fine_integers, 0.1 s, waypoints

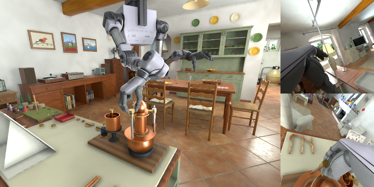R 586 -329 263, 1 0 -100, -11 -99 -1, 20, tips 14 29 124, 22 64 126, 5 63 124, -11 40 59, -27 38 53. L 457 249 426, 66 -26 -71, -75 -13 -65, 96, tips 15 12 123, 26 -105 124, 5 -106 125, -16 -106 122, -40 -102 103. Base. Camera 1072 -551 467, -85 46 -25, 48 88 -1
58619,-32903,26338,-31314,1740,-190,2003,1434,2867,12413,2196,6400,12575,500,6341,12444,-1148,4033,5869,-2726,3808,5320,45689,24868,42627,-19086,18495,-10194,9600,1502,1199,12308,2592,-10545,12443,500,-10621,12529,-1612,-10633,12168,-3973,-10203,10318,0,0,0

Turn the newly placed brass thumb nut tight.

58456,-33014,26352,-30920,5394,-169,1837,1552,2926,12403,2195,6483,12569,500,6409,12437,-1149,4034,5961,-2737,3758,5422,45664,24848,42578,-19012,18536,-10207,9600,1500,1195,12309,2592,-10541,12444,500,-10617,12530,-1612,-10633,12168,-3972,-10201,10319,1,-8,-2
